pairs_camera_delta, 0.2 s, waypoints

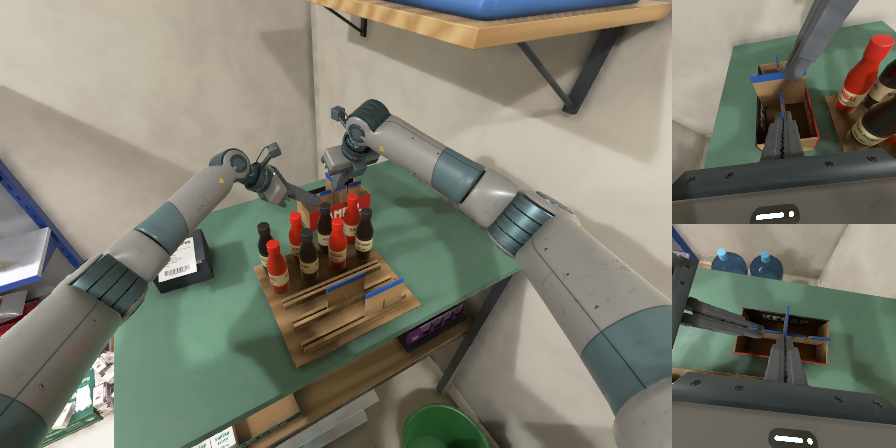R 3 -106 838, -23 35 91, 88 -31 35, 2. L -61 -67 867, 68 23 70, 47 59 -65, 2. Base. Head -5 42. Camera 1461, 0 -74 -67

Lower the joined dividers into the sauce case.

R: position x=+1 y=+18 z=+16 rotation rx=-0.3 ry=-0.1 rz=-0.2 grip=-2 | L: position x=+0 y=+2 z=+2 rotation rx=-0.1 ry=+0.0 rz=+0.0 grip=-2 | base forward=+0 left=+0 turn_left=+0.0
